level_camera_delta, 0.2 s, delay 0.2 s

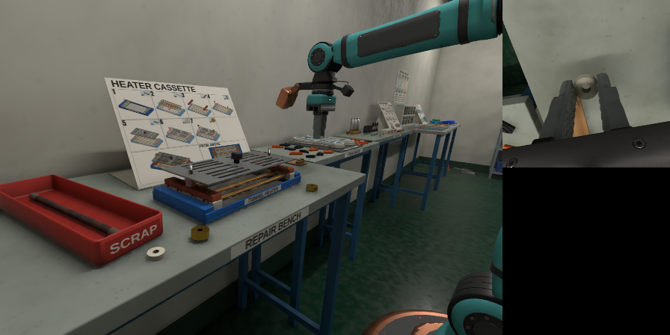R 219 92 801, 1 100 0, -63 1 -78, 23. Camera 217, 1 25 97, 100 -3 0

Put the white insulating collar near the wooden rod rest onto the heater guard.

R381492433499500501477
